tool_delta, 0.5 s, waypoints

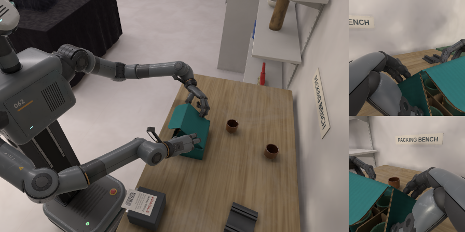R 47 819 645, 19 71 68, 96 -26 1, 62, tips 18 8 124, 27 85 125, 6 88 124, -13 40 67. L 94 821 808, -18 71 -68, -83 26 49, 61, tips 19 -8 124, 27 -85 125, 6 -87 125, -13 -40 67. Base. Camera 941, 0 72 69, 100 0 0

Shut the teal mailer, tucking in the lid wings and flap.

R492496505500500500490t499507499i500496500m500498500r500500497 L493505505500500500481t499494500i500503500m500503500r500500497 B500500500
